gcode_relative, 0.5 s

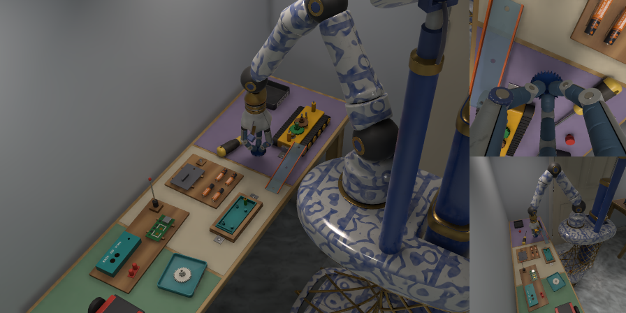R 435 -53 838, -1 0 -100, 99 -12 -1, 5, tips 0 -12 146, 9 5 146, -8 5 146. Base. Camera -288 1042 2102, 42 -57 -70, -84 -55 -6

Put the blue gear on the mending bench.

G91 G1 X0.7 Y4.2 Z-48.0 A0.0 B0.0 C0.0 S0.0
M100 (thumb) 0.0 1.1 -0.7
M100 (index) -0.6 -0.8 -1.1
M100 (middle) 0.6 -0.9 -1.1
